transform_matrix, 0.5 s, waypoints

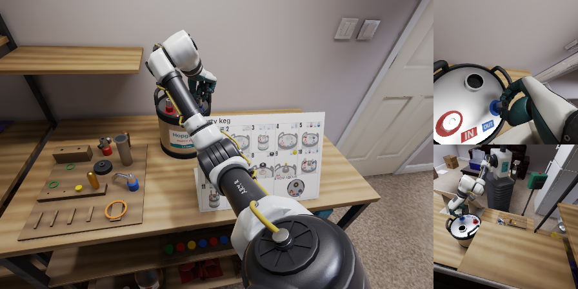R 489 -611 235, 0 0 -100, 5 -100 0, 14, tips 14 33 124, 24 61 125, 6 62 124, -10 43 56, -22 42 51. Base. Head -56 38. Camera 83 -77 609, 38 -65 -65, -83 -56 7
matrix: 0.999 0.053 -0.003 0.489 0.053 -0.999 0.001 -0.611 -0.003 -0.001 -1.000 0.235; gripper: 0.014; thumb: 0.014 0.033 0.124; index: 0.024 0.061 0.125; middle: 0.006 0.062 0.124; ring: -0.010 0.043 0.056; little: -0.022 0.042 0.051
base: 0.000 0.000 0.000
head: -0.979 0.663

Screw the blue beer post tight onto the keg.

matrix: 0.862 0.507 -0.005 0.488 0.507 -0.862 0.000 -0.611 -0.004 -0.002 -1.000 0.235; gripper: 0.018; thumb: 0.014 0.029 0.124; index: 0.024 0.064 0.125; middle: 0.006 0.065 0.124; ring: -0.010 0.043 0.057
